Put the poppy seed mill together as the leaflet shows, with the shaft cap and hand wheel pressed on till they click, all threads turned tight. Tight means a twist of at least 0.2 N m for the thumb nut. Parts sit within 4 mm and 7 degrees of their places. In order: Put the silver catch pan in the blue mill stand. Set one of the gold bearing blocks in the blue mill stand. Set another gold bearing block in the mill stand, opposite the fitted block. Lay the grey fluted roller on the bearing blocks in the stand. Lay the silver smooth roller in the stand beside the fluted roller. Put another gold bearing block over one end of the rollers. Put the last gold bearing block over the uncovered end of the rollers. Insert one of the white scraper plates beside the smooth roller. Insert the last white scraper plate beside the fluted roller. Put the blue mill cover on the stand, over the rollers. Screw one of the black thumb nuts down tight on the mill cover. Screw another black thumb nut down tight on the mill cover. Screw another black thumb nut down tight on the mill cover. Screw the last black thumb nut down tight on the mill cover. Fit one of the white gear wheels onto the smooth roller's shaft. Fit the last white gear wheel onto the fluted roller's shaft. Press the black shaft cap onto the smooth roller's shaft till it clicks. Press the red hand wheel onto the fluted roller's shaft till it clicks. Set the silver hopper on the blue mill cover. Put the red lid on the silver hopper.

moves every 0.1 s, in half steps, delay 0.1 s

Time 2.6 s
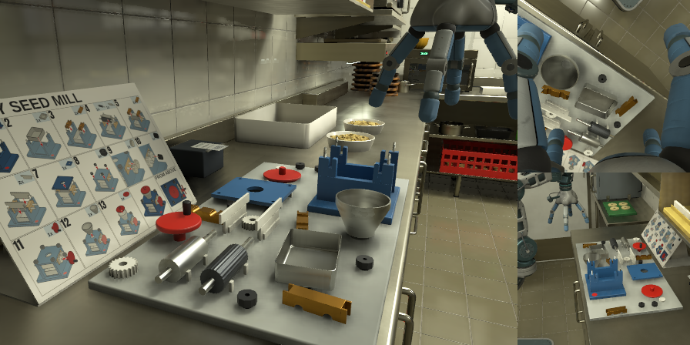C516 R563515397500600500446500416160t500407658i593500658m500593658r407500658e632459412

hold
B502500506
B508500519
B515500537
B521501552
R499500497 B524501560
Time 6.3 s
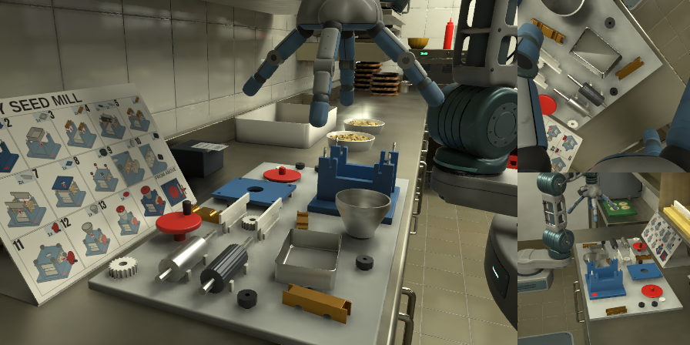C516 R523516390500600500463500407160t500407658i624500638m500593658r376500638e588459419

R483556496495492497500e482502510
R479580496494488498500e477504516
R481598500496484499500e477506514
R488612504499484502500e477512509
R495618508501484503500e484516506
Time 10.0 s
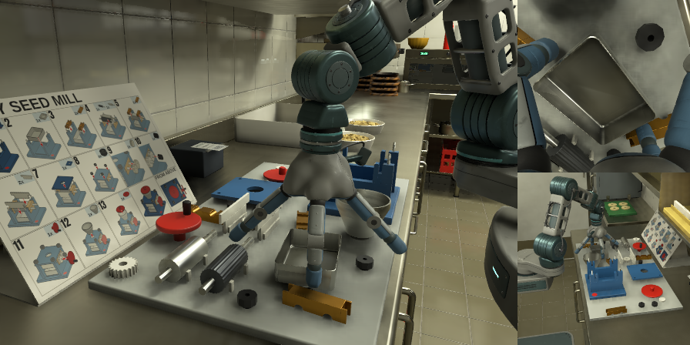C516 R520572393500600500484500401131t500426657i624500638m500575657r376500638e575467419

Rt500506500m500495500
Rt500506500m500494500
Rt500501500m500494500
Rm500494500
Rt500503500m500496500
Rt500509501i498500502m500491501r503500503
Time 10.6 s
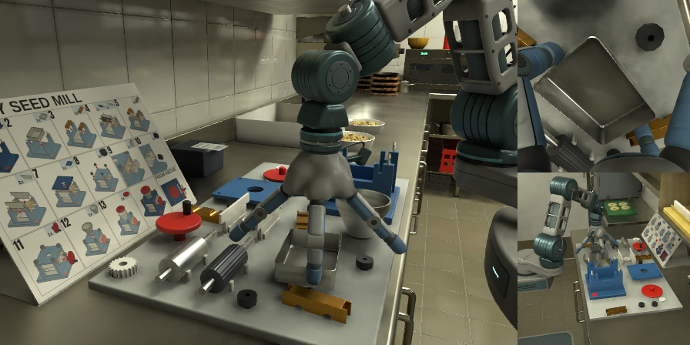C516 R520572393500600500484500401120t500430657i624500638m500569657r376500638e575467419

Rt500513500i494500505m500484500r507500506
Rt500513500i493500506m500482500
R500498500t500513500i493500506m500481500r507500505
R500492500i493500505r507500505
R502480501i493500505r507500505
R502462504500502500500i493500505r507500505
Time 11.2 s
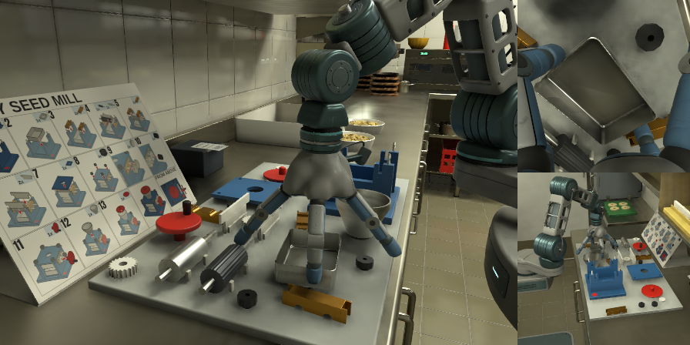C516 R520571393500600500484500401118t500432657i616500645m500569657r385500645e575467419

R503440509500508500500i493500505r507500505
R510420518500514500500i493500505r507500504
R515414531501522498500i494500504r507500504
R522420550501534498500i497500501r506500504
R528432566500546500500i500500499r507500503
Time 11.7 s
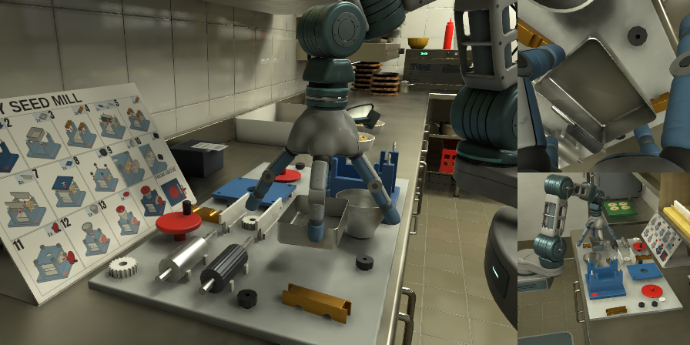C516 R523553398500600500471500404118t500432657i605500653m500569657r396500653e587462425

R538446580500556500500i500500499r504500502
R545456589501562498500i495500502r501500500
R544464593501564498500i493500504r502500501
R543468595501566498500
R545468596501566498500
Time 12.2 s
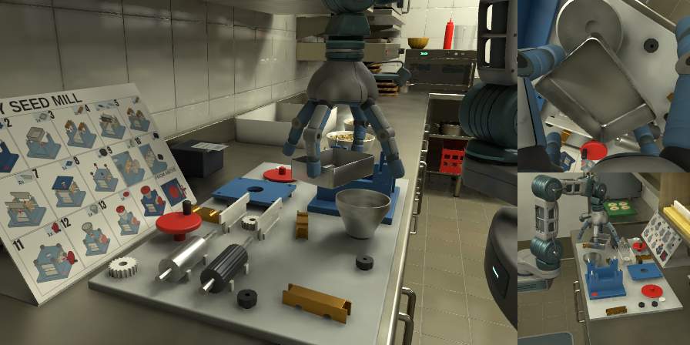C516 R532541418500600500430500428118t500432657i601500654m500569657r400500655e601459432

R545468596501566498500
R545470596500566500500
R545476596500568500500
R545484596501566498500
R542496589501562498500
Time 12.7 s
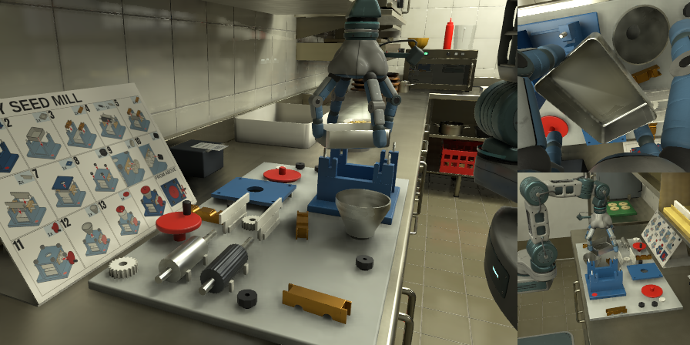C516 R545533446500600500401500489118t500432657i598500656m500569657r402500656e617459436

R535512575501552498500
R526526555500540500500
R515536531502524501500
R507536514503510499500
R502526504
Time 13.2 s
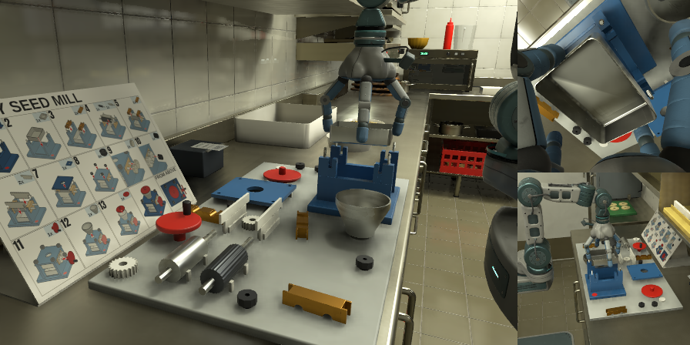C516 R553539462500600500404500527118t500432657i598500656m500569657r402500656e618459436

R499516502500500500500e499502509
hold
hold
hold
hold
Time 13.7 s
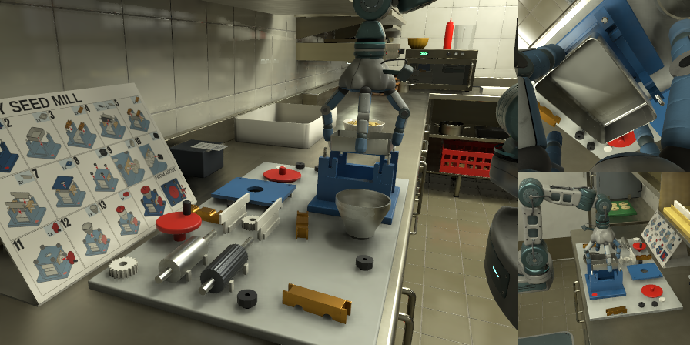C516 R553542462500600500404500527118t500432657i598500656m500569657r402500656e618459438

R500504500
R498512499500502500500
R498530499
R500544500
R502552501
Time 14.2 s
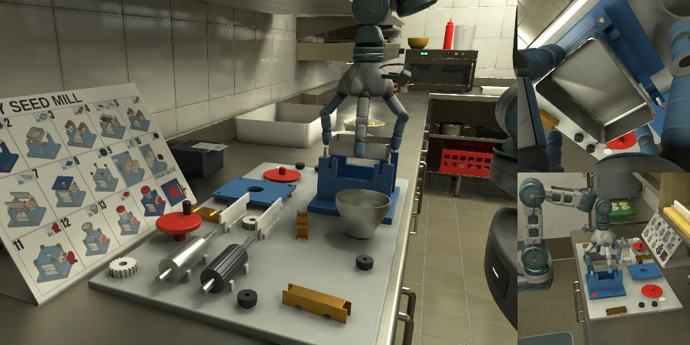C516 R553545462500600500404500528118t500432657i598500656m500569657r402500656e617459438

R500554500
R500556500
R501556498
R501550498
R500544500
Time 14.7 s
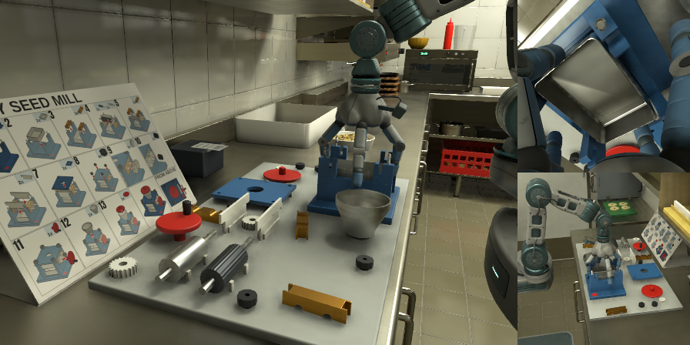C516 R553562462500600499404501528118t500432657i598500656m500569657r402500656e610460441

R500530500
R500514500
hold
R500500500
hold
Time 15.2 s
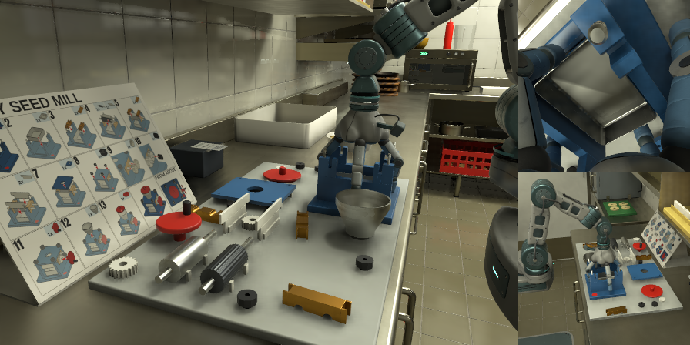C516 R553568462500600500404500528118t500432657i598500656m500569657r402500656e608461441

hold
Rt500509500m500486500
Rt500503500m500495500
Rt500499500m500501500
Rt500497500m500503500
Rt500495500m500505500
Rt500489500i513500493m500510500r487500493
Rt500491500i515500491m500507500r483500490
Rt500495500i515500491r483500490
Ri511500492r487500491
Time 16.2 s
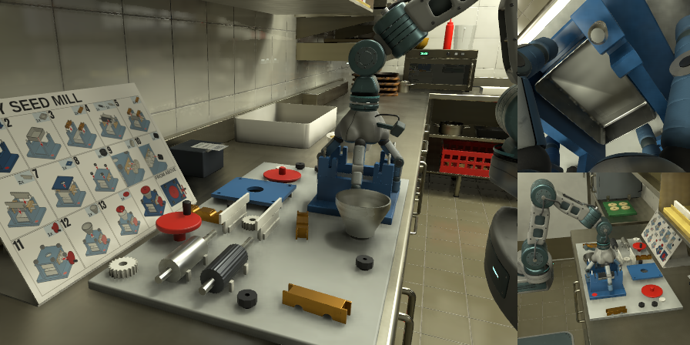C516 R553568462500600500404500528138t500421657i609500650m500578657r390500650e608461441

R500496500i511500492r489500491
R500488500i506500496
R501474498i505500496r494500495
R501464498i507500494
R500464500i506500495
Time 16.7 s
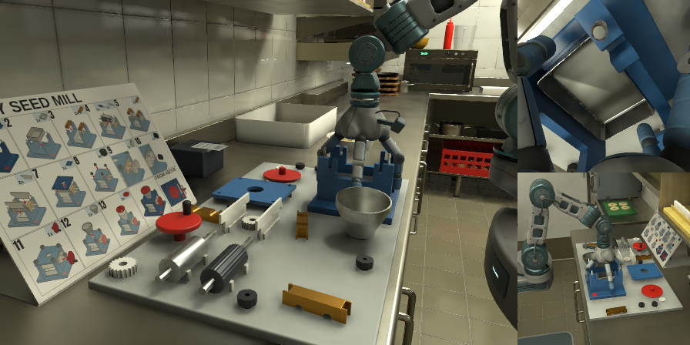C516 R553565462500600500404500528139t500421657i619500643m500579657r378500640e609461441

R500472500
Ri501500499
R500496500
hold
hold
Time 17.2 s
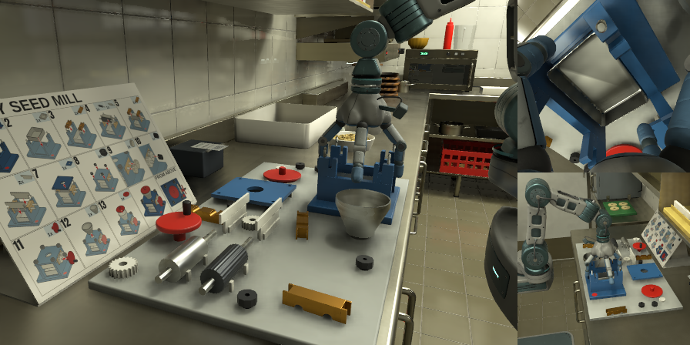C516 R553559462500600500404500528139t500421657i624500638m500579657r376500638e612460440

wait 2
Rt500498500i496500503m500502500r504500503
Rt500493501i487500510m500507501r513500510
Rt500488501i477500516m500512501r523500516
Rt500488500i474500516m500512500r526500516
Ri480500511m500509499
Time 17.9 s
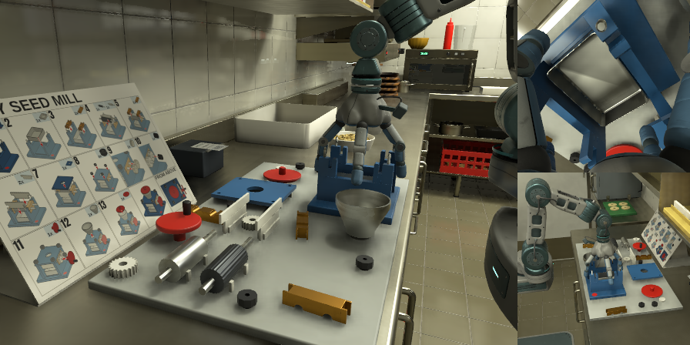C516 R553559462500600500404500528160t500409658i605500652m500589658r395500652e612460440

hold
hold
hold
R500492500t500506500i493500500m500493500r507500500
R500484500t500512500i488500500m500487500r513500500
R500468500t500511500i488500500
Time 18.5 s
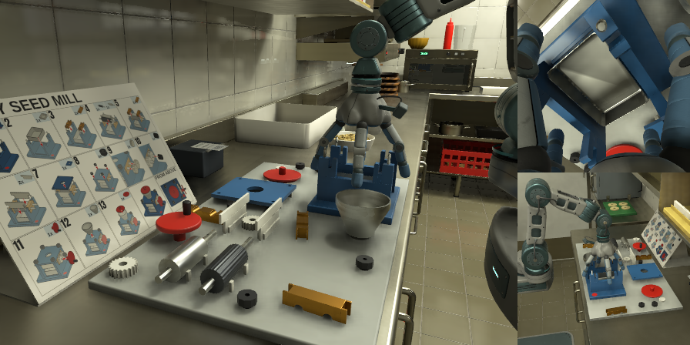C516 R553558462500600500404500528160t500408658i592500658m500592657r407500658e613460440

R498456499500502500500t500511500i489500500m500488500r511500500
R494444494500504500500t500511500i489500500m500488500r511500500
R490440489500506500500t500511500i489500500m500488500r511500500
R482444481500508500500t500511500i489500500m500488500r511500500
R475452472500512500500t500511500i489500500m500488500r511500500
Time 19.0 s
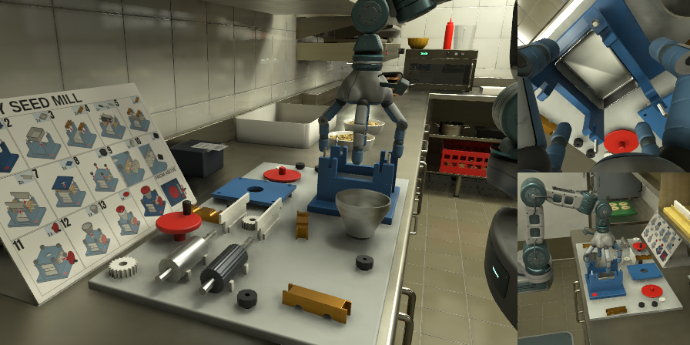C516 R551545460500600500405500531124t500428658i573500658m500571658r427500658e617459437

R466464464501516498500t500511500i489500500m500488500r511500500
R462478456501520498500t500511500i489500500m500488500r511500500
R457494453500522500500t500511500i489500500m500488500r511500500
R456506450498522499500t500511500i489500500m500488500r511500500
R455514449497522501500t500512500i488500500m500488500r511500500
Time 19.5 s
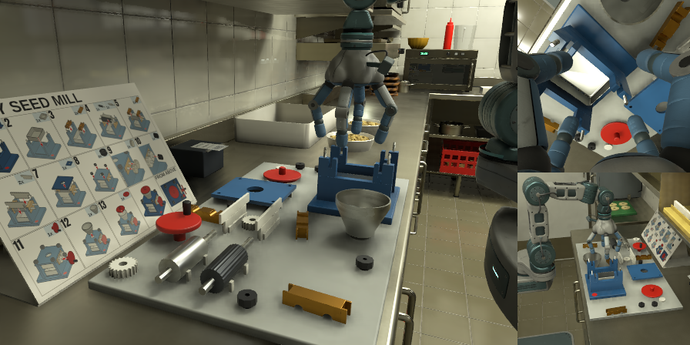C516 R542538450500600501412500547090t500445658i557500658m500554658r442500658e610459436

R455520449499524502500t500512500i488500500m500488500r512500500
R456522450500524500500t500513500i488500500m500488500r512500500
R456522450500522500500t500513500i487500500m500487500r513500500
R456524450499522502500t500506500i487500500m500489500r513500500
R458526451499522502500t500506500i494500500m500494500r506500500e457510493
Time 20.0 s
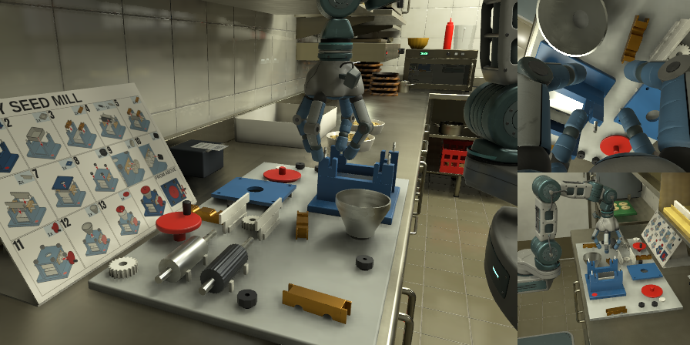C516 R531543437501600500423500563057t500462658i542500658m500539658r458500658e600460434

R460530455499520502500i494500500m500496500r507500500
R462534459499518502500t500505498i496500498m500496498r505500498
R468542465500516500500t500507498i490500497m500490497r510500497
R477548473500512500500t500500499i498500500m500499500r502500500
R488550485499508502500t500498501m500502501
